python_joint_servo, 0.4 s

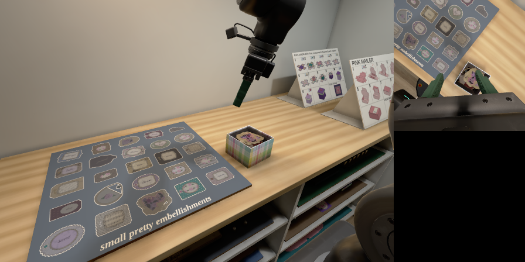R joints 10 18 96 18 57 -61, 477 -79 222, 22 22 -95, 67 -74 -2, 70. Torso joints 461. Base. Camera 84 273 403, 77 -41 -49, -48 -88 -1
arm.servo_j([0.174, 0.314, 1.680, 0.306, 0.988, -1.058])
arm.gripper.move(0.070)
torso.move(0.461)
base.move(0.000, 0.000, 0.000)

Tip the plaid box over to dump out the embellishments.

arm.servo_j([0.428, 0.638, 1.427, 0.583, 1.258, -2.002])
arm.gripper.move(0.016)
